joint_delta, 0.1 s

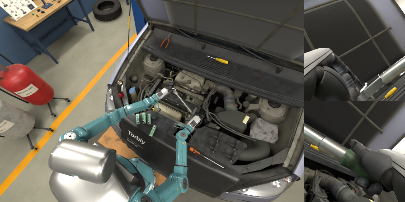R joints 40 21 -41 75 -41 -42 95, 699 -226 977, 74 2 -67, 64 -34 69, 0, tips 68 96 76, 21 36 73, 4 34 63. L joints 60 4 -58 39 60 26 -15, 752 27 1057, 86 -34 -39, -35 18 -92, 0, tips 21 -44 80, 17 -52 126, 6 -43 75. Torso joints 369. Base. Camera 200 -247 2006, 35 33 -88, 59 -81 -7

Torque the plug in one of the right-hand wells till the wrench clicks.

R478487499521439463518500t496499504i501500489m501505491 L505493489474496504515500t500499501i499498500m500500500 B500500500
